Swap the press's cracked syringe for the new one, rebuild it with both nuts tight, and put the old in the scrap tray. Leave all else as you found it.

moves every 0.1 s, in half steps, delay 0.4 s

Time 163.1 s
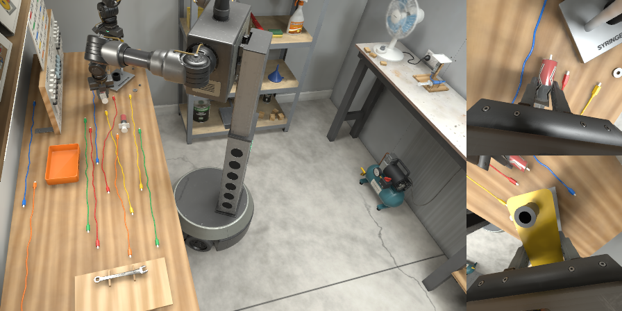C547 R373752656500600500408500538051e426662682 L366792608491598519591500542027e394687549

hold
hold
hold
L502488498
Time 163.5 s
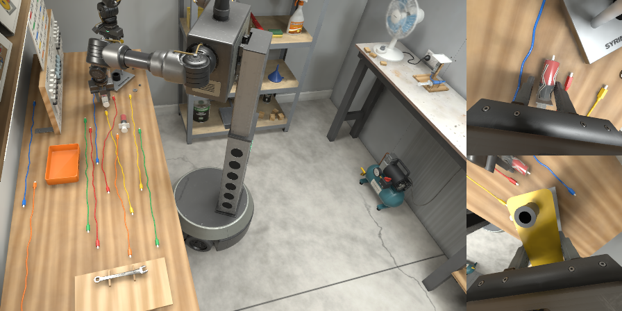C547 R373752656500600500408500538051e426662682 L366794608491598519591500542040e394689550

L503476496
L501458494
L503448492500500500506
L507442489
L512450484500500498500
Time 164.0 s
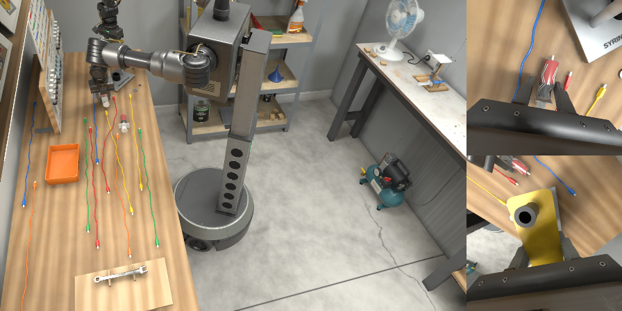C547 R373752656500600500408500538051e426662682 L367793608491598519591500542040e394688549

L524470467500502496500
L540490449499504494500
L556504431501506494500
L563508422505508493500
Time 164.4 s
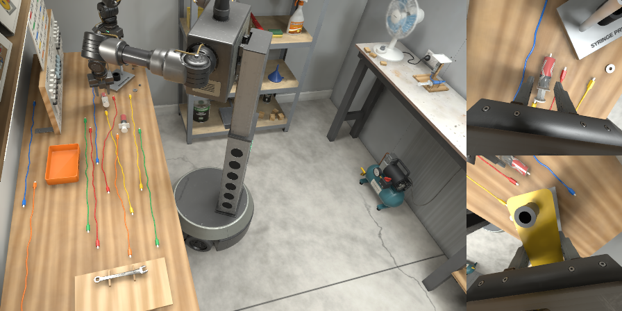C547 R373752656500600500408500538051e426662682 L368782606491598519591500542046e393680545

L567508419508510497500
L567510417508510499500e499514393
L569510417508512503500e504530383
L565510420511512505500
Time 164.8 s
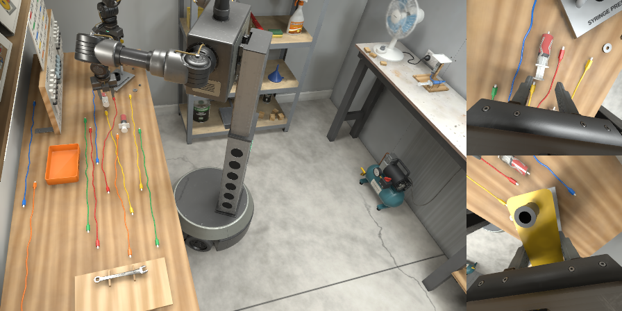C547 R373752656500600500408500538051e426662682 L378781593496598521592496538046e390676529

L558506429511510509500
L551508435509508509500
L537504455507506507500
L523502473504504503500
